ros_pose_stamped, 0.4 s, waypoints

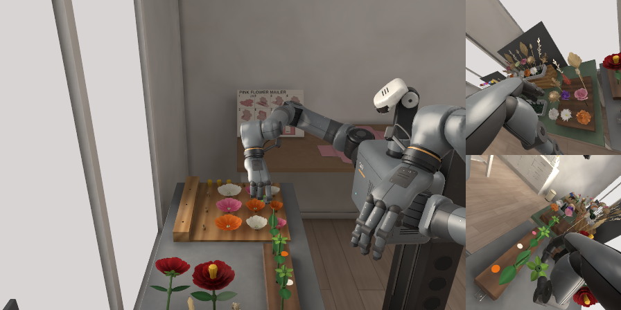R 467 -4 251, 0 0 -100, -8 100 -1, 12, tips 17 26 107, 26 67 109, 6 44 68, -13 41 61. L 300 479 472, 1 0 -100, -82 -58 -1, 96, tips 17 13 122, 29 -106 123, 6 -107 125, -18 -107 121. Base. Camera 594 1067 910, -3 -91 -42, -100 4 -1
right_pose: {position: {x: 0.4671, y: -0.0039, z: 0.2507}, orientation: {x: -0.042, y: 0.999, z: -0.003, w: 0.002}}
right_gripper: {position: 0.0124}
right_thumb: {thumb_x: 0.0170, thumb_y: 0.0263, thumb_z: 0.1073}
right_index: {index_x: 0.0258, index_y: 0.0667, index_z: 0.1091}
right_middle: {middle_x: 0.0056, middle_y: 0.0437, middle_z: 0.0677}
right_ring: {ring_x: -0.0133, ring_y: 0.0410, ring_z: 0.0606}
left_pose: {position: {x: 0.2996, y: 0.4790, z: 0.4715}, orientation: {x: -0.888, y: 0.460, z: -0.001, w: 0.003}}
left_gripper: {position: 0.0960}
left_thumb: {thumb_x: 0.0169, thumb_y: 0.0126, thumb_z: 0.1220}
left_index: {index_x: 0.0291, index_y: -0.1060, index_z: 0.1235}
left_middle: {middle_x: 0.0056, middle_y: -0.1069, middle_z: 0.1246}
left_ring: {ring_x: -0.0180, ring_y: -0.1070, ring_z: 0.1210}
base: {forward: 0.0000, left: 0.0000, turn_left: 0.000}

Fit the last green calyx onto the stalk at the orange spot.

right_pose: {position: {x: 0.4659, y: 0.0239, z: 0.2604}, orientation: {x: -0.050, y: 0.999, z: 0.000, w: 0.005}}
right_gripper: {position: 0.0000}
right_thumb: {thumb_x: 0.0175, thumb_y: 0.0285, thumb_z: 0.1065}
right_index: {index_x: 0.0258, index_y: 0.0641, index_z: 0.1083}
right_middle: {middle_x: 0.0056, middle_y: 0.0437, middle_z: 0.0676}
right_ring: {ring_x: -0.0132, ring_y: 0.0406, ring_z: 0.0608}
left_pose: {position: {x: 0.2995, y: 0.4783, z: 0.4717}, orientation: {x: -0.888, y: 0.461, z: -0.001, w: 0.003}}
